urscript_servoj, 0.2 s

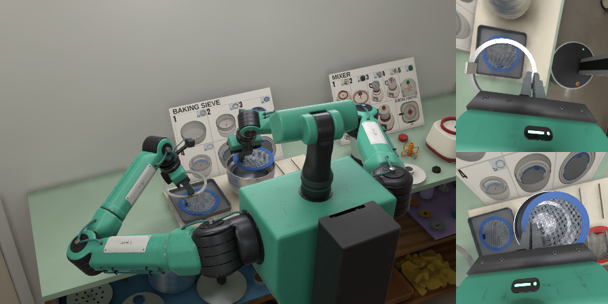R joints 85 28 -87 99 62 -86 -103, 660 -83 172, 41 -4 -91, -8 -100 1, 3. L joints 60 44 -51 110 -90 90 -33, 547 153 187, -2 -44 -90, -100 3 1, 4. Torso joints 623. Base. Camera -801 593 1314, 75 -32 -57, -41 -91 -2
servoj([1.4920, 0.4862, -1.5175, 1.7331, 1.0859, -1.5019, -1.8050]) # right
rq_move(248) # right
servoj([1.0452, 0.7690, -0.8980, 1.9154, -1.5769, 1.5771, -0.5800]) # left
rq_move(245) # left
set_torso([0.623])
set_base([0.000, 0.000, 0.0000])

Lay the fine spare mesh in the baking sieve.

servoj([1.4897, 0.4785, -1.5307, 1.7409, 1.0861, -1.4733, -1.8382]) # right
rq_move(255) # right
servoj([1.0395, 0.7714, -0.8990, 1.9162, -1.5809, 1.5719, -0.5837]) # left
rq_move(255) # left
set_torso([0.626])
set_base([0.000, 0.000, 0.0001])
